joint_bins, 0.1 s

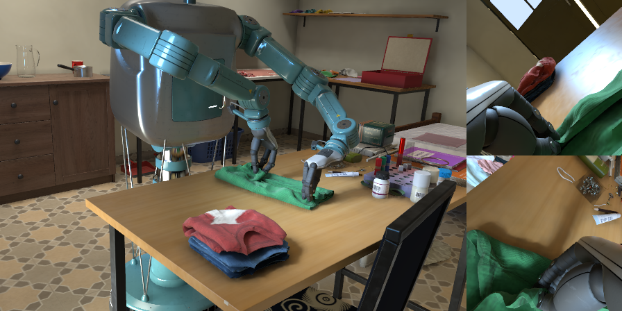R joints 91 7 -113 97 73 -51 17, 373 39 41, -6 -33 -94, 16 93 -34, 0, tips 10 45 122, 20 53 125, 4 58 126. L joints 66 19 -79 50 -48 44 94, 577 30 27, 7 -37 -93, -18 91 -38, 0, tips 15 -39 125, 21 -48 125, 6 -47 125. Torso joints 276. Base. Camera 1246 -840 440, -71 64 -28, 66 75 4

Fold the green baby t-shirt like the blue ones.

127 127 128 127 127 128 130 0 128 128 128 128 128 128 128 128 128 128 129 128 130 128 128 128 0 128 128 128 128 128 128 128 128 128 128 128 128 128
